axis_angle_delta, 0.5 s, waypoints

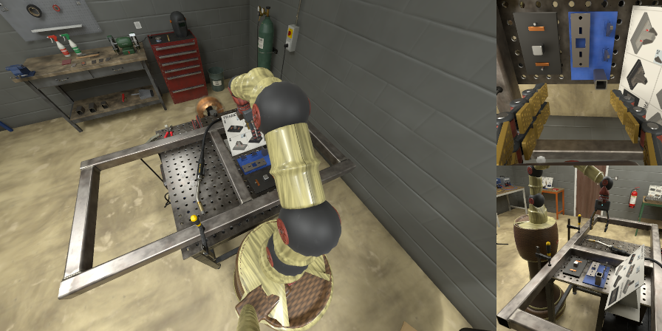R 578 -270 351, -5 -25 -97, 99 -14 -2, 80. Base. Camera 37 147 977, 48 -34 -81, -58 -81 0

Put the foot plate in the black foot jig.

position: -1.1 -0.7 -20.6; rotation: -0.27 -0.01 -0.96 0.6; gripper: 8.1
base: 0.0 0.0 0.0
